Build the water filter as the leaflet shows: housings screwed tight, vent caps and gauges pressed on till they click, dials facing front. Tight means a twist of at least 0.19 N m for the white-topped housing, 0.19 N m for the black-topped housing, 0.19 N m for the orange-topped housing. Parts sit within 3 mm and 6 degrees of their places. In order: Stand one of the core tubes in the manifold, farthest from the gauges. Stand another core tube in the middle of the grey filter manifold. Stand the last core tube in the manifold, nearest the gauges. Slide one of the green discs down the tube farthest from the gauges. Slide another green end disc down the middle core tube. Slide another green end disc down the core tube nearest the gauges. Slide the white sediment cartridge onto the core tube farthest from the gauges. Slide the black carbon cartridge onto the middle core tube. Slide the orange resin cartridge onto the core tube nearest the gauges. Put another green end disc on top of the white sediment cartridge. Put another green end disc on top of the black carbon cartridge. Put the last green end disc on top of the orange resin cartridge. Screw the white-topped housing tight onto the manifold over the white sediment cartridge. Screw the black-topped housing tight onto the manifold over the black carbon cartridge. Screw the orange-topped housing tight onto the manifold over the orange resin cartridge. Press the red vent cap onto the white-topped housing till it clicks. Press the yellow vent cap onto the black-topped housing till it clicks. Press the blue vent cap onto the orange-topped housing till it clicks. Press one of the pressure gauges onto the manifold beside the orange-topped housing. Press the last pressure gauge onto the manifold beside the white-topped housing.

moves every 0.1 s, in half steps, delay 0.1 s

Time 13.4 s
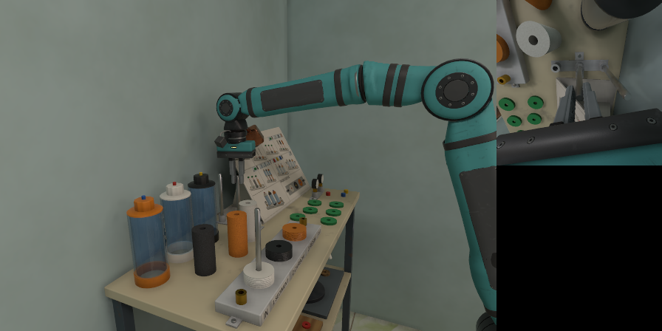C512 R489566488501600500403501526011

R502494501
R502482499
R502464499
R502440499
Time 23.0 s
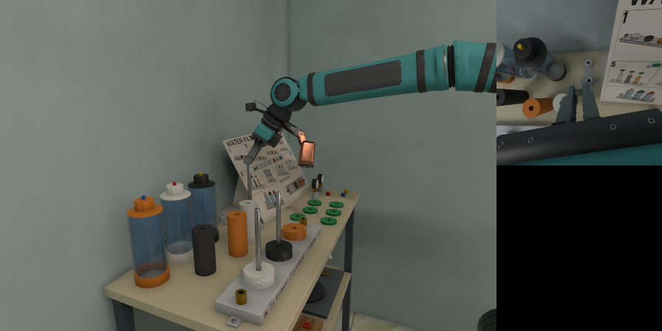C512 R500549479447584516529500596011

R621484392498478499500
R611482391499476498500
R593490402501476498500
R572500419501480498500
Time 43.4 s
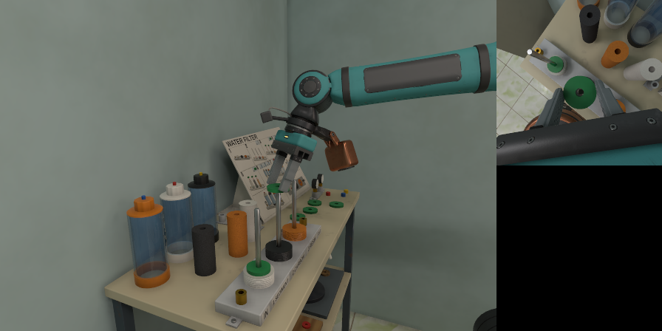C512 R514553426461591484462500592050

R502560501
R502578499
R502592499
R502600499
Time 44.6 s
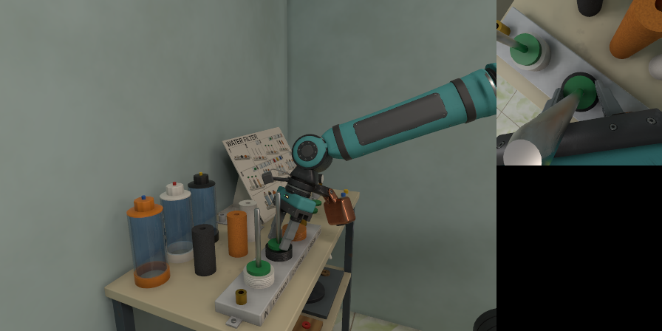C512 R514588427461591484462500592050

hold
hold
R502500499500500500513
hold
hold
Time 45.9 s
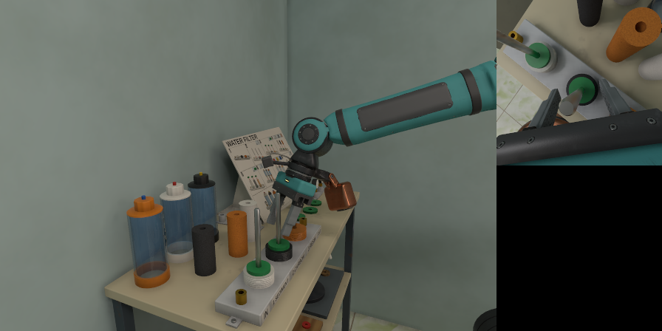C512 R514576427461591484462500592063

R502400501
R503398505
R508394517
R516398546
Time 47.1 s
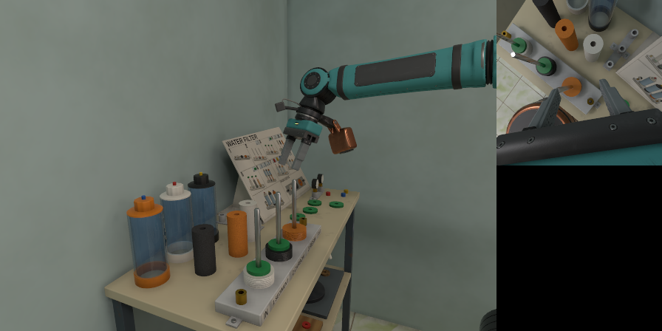C512 R526550466461590483462500592063

R541612623
R539622616501502498500
R539628609
R532630595
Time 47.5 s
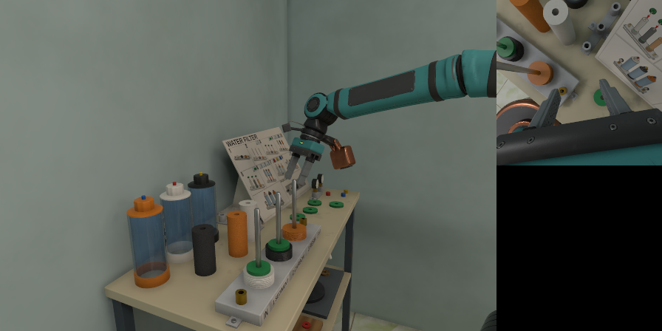C512 R533568486461590483462500592063

R527630572502502499500
R517614547
R512588522
R505554510
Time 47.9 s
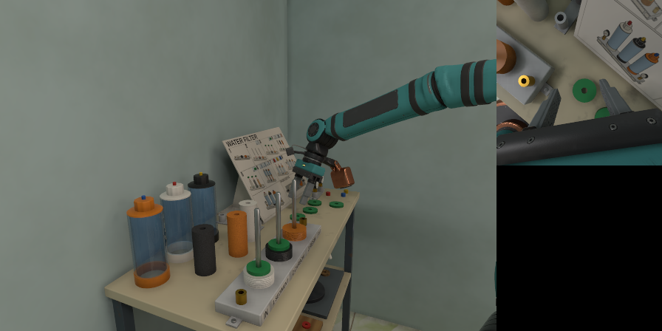C512 R536588498461591484462500593063

R504528501
hold
hold
hold
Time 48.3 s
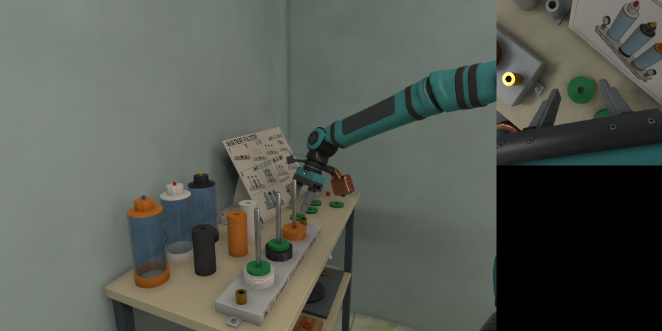C512 R537593499461591484463500593063

hold
R501514498
R500530500
R500542500
R500540500
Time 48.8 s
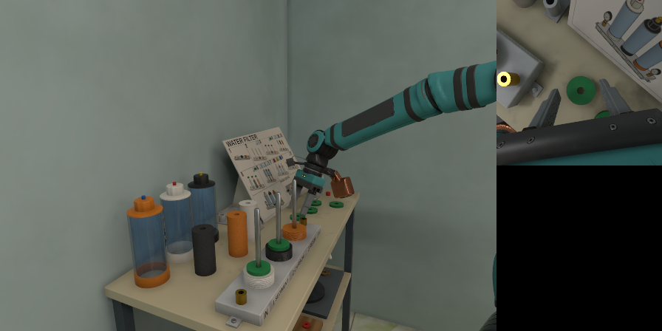C512 R537596499461591484463500593063

R502526499
R503512497500500500460
R502504499500500500460
R501500498500500500460
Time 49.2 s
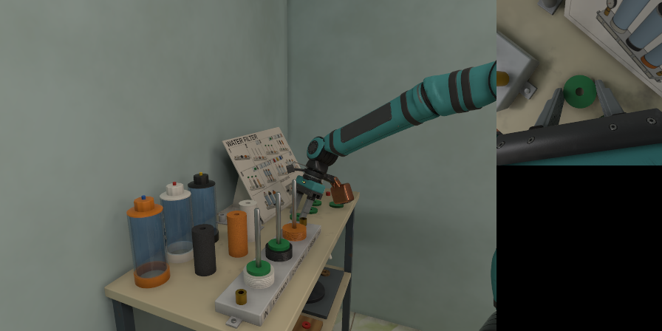C512 R537601499461591484463500593051

R501500498500500500490
R501496498500500500490
R501484498500500500490
R499462496
R499426489
R496392478
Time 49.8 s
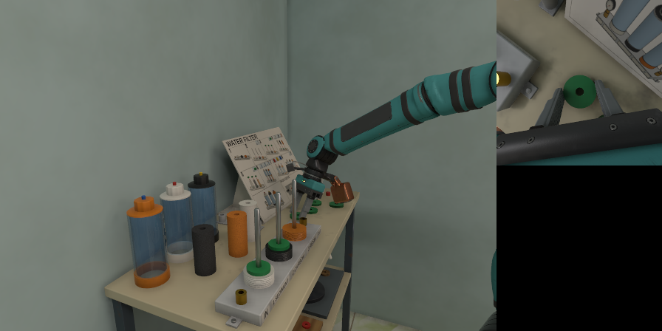C512 R537599499461591484463500593050

R493370460
R488364440
R484368420500502500500
R482374407
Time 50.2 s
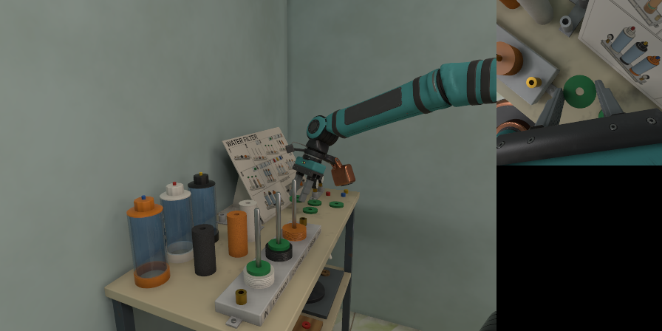C512 R536580493461591485463500593050

R479384396499502502500
R478388389
R478394383499502502500
R478400383
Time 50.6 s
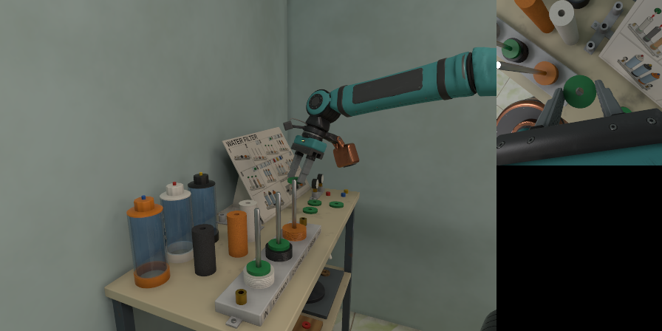C512 R532561478461591486464499593050

R480414390
R483434403498500501500
R485472423
R490506443
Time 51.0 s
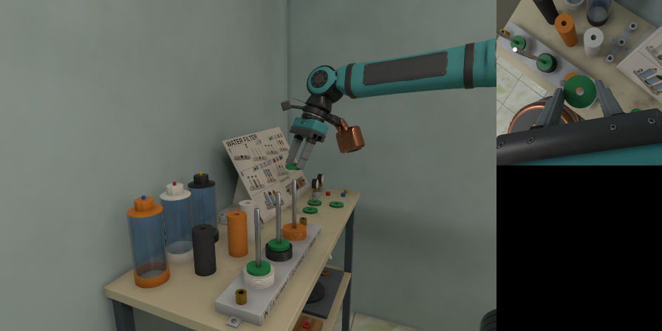C512 R529547460461591486465499594050

R494530465
R497534482500500500500
R500524492
hold
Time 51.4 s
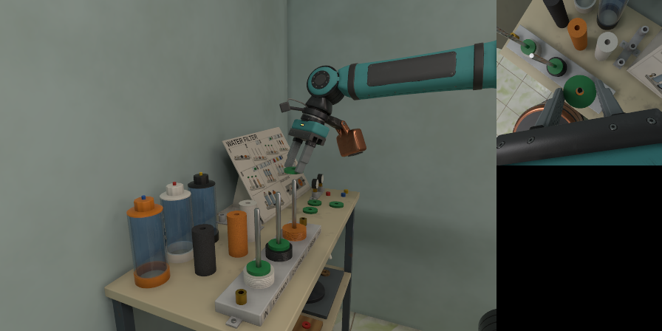C512 R527549453460591485465500594050

R502502499
hold
hold
R502502499
R504506499
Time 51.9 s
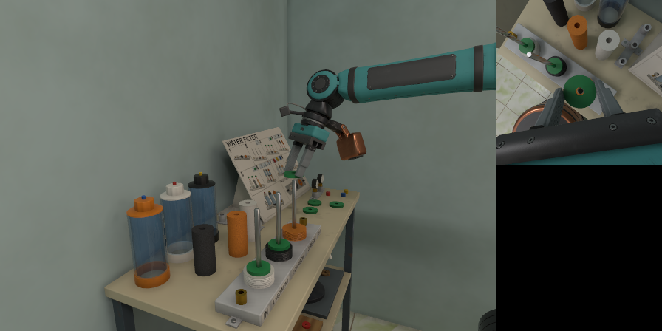C512 R527551452461591486465500594050

R504516499
R502526499
R502544499
R501560498
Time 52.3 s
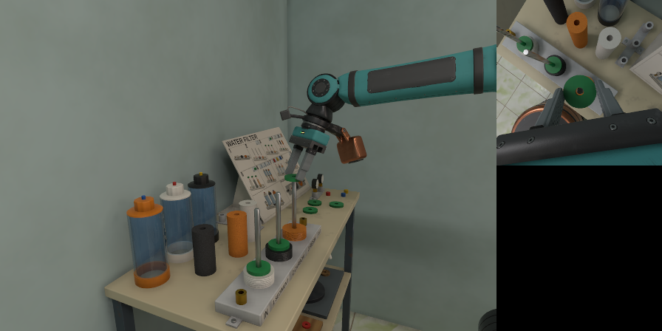C512 R528554452461591485465500594050

R502578501
R502592499
R502600499
R502602499
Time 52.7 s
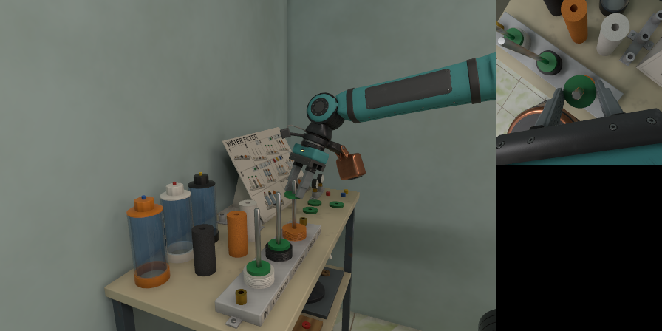C512 R528567452460591485465500594050

R502598499
R502590499
R502570499
R502550499
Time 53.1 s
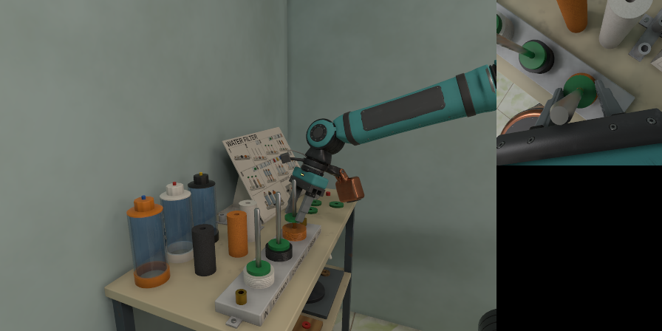C512 R528583452460591485465500594050

R502526501
hold
hold
hold
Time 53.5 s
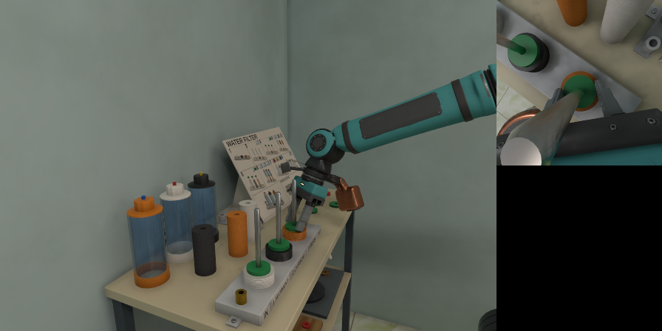C512 R528588452461591485465500594050

R502500499500500500513
hold
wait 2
R508492502
R523484507
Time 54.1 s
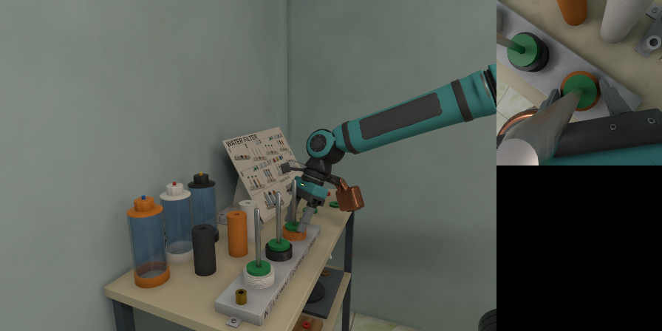C512 R528588452461591485466500594063

R542472514
R561462520
R564446523
R556428523501500498500
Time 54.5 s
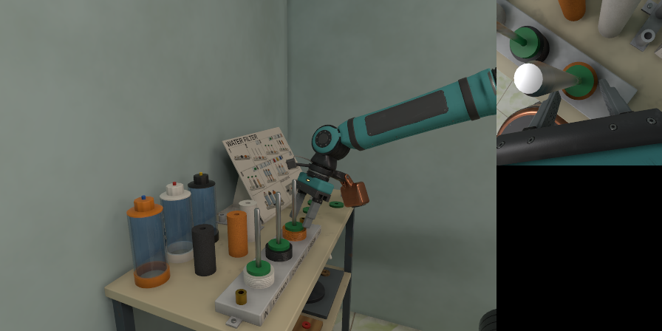C512 R535584455460591485465500594063

R530402519502500494500
R500376513502498492500
R474356509505498489500
R456348508506496487500
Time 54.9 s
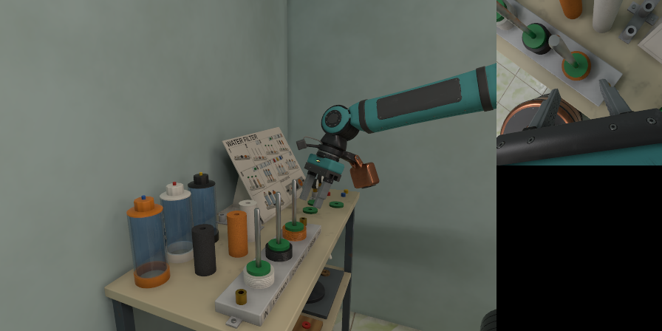C512 R539571458462592486465500594063

R437362509507496483500
R416392511508494479500
R394442513510492474500
R375494515512492468500
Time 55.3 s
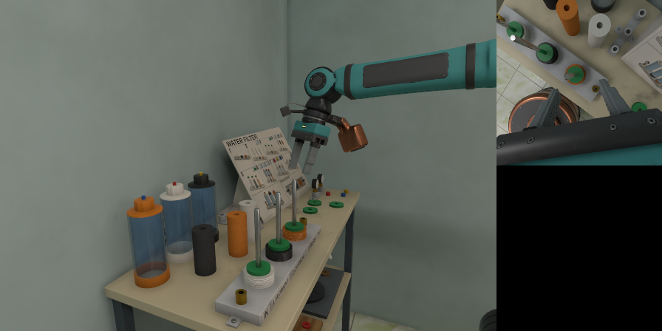C512 R531549459471595489463500593063

R365538519514492467500
R363570518514492467500
R381588515513492470500
R409600511511492478500
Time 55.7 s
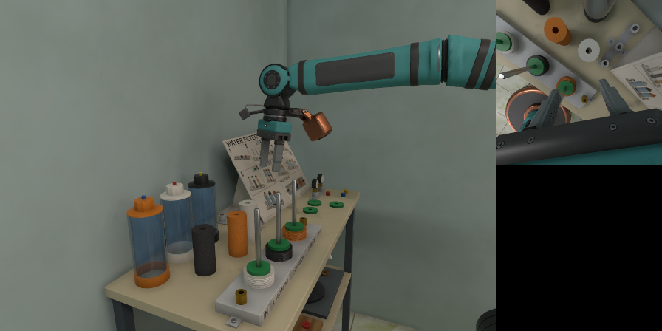C512 R510551463490599495459500591063

R442594506
R472576502504498495500
R489548501
hold
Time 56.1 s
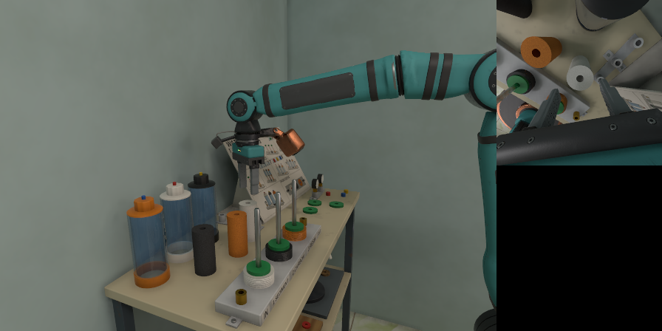C512 R497567464500600500456500590063

R500508500
hold
hold
hold
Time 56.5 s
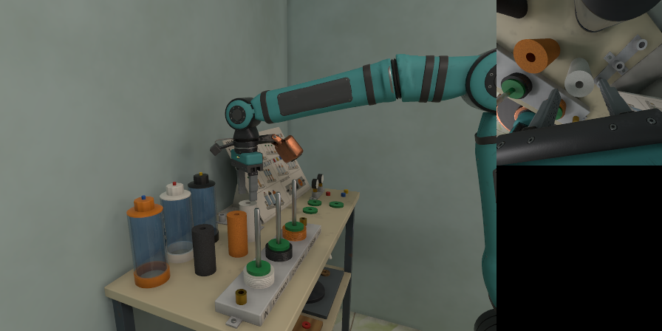C512 R497570464500600500456500590063

R502514501
R502532501
R502544501
R502542501
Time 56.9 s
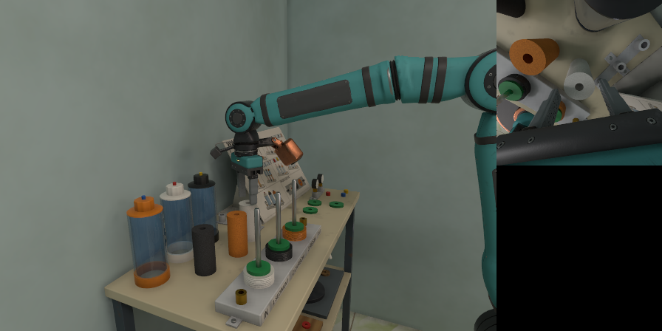C512 R497573464500600500456500590063

R504528499
R502514499500500500460
R502502499500500500460
R502498499500500500460
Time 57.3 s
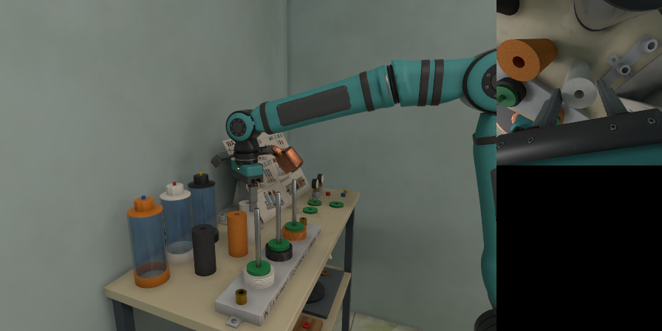C512 R497578464500600500456500590049

R502498501500500500490
R502496501500500500490
R502482501500500500490
R502460499
R504420495
R503386490
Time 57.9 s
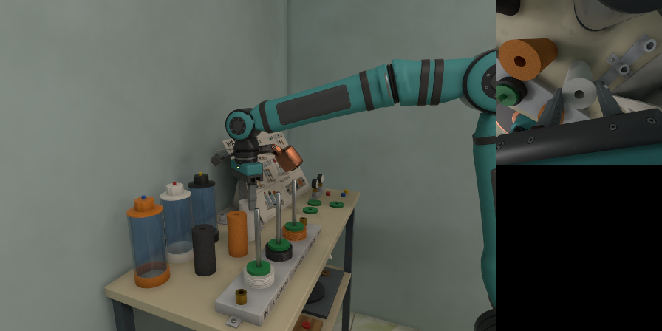C512 R497576464500600500456500590049

R505362476500498500500
R505352462
R508358438
R508368415500498500500
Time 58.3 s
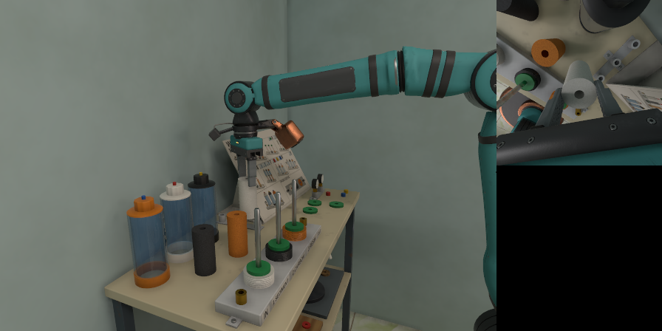C512 R497556461500600500456500590049

R511384393
R513400377
R514414367500496500500
R515424358
